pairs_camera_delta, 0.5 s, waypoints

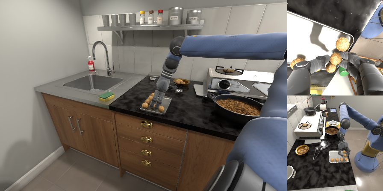R 61 55 761, -35 89 29, -9 28 -96, 28, tips 0 -26 176, 15 24 178, -15 24 178. Base. Head -43 26. Camera 422, 0 -90 -44

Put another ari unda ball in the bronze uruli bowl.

position x=+20 y=-58 z=+5 rotation rx=+0.0 ry=+15.2 rz=+7.5 grip=-15 thumb thumb_x=+0 thumb_y=+6 thumb_z=-2 index index_x=+0 index_y=-5 index_z=-1 middle middle_x=+0 middle_y=-7 middle_z=-2 | base forward=+0 left=+0 turn_left=+0.0 | head pan=+0.1 tilt=+0.1
